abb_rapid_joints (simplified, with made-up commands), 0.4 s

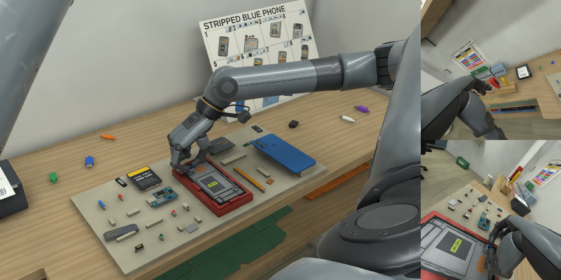R joints 11 65 -26 104 82 -50 -35, 526 -310 44, 1 -1 -100, 60 80 0, 0, tips 17 35 108, 25 56 109, 6 45 67, -13 41 60. L joints 59 75 -25 130 75 -98 61, 517 194 447, 0 0 -100, -100 0 0, 96, tips 17 13 122, 29 -106 123, 6 -107 125, -18 -107 121. Torso joints 738. Base. Camera 125 413 662, 36 -76 -55, -90 -43 1
T_ROB_R: MoveAbsJ [10.8,65.0,-26.0,103.8,82.4,-50.3,-34.8], v10, fine, tool0;
T_ROB_R: g_MoveTo 0.0;
T_ROB_R: Set_thumb [17.2,34.6,108.3];
T_ROB_R: Set_index [24.7,55.5,109.4];
T_ROB_R: Set_middle [5.6,44.6,67.5];
T_ROB_R: Set_ring [-13.3,41.2,59.6];
T_ROB_L: MoveAbsJ [59.4,74.6,-24.5,129.7,75.0,-98.4,61.4], v10, fine, tool0;
T_ROB_L: g_MoveTo 96.0;
T_ROB_L: Set_thumb [16.9,12.6,122.0];
T_ROB_L: Set_index [29.1,-106.0,123.5];
T_ROB_L: Set_middle [5.6,-106.9,124.6];
T_ROB_L: Set_ring [-18.0,-107.0,121.0];
Set_torso [738.0];
Set_base [0.0,0.0,0.0];

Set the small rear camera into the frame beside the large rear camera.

T_ROB_R: MoveAbsJ [11.0,64.4,-26.4,103.1,82.1,-50.1,-35.1], v20, fine, tool0;
T_ROB_R: Set_thumb [18.3,39.3,106.3];
T_ROB_R: Set_index [24.7,51.2,107.8];
T_ROB_R: Set_middle [5.6,44.6,67.4];
T_ROB_R: Set_ring [-13.2,41.2,59.5];
T_ROB_L: MoveAbsJ [59.4,74.5,-24.6,129.7,75.0,-98.4,61.4], v10, fine, tool0;
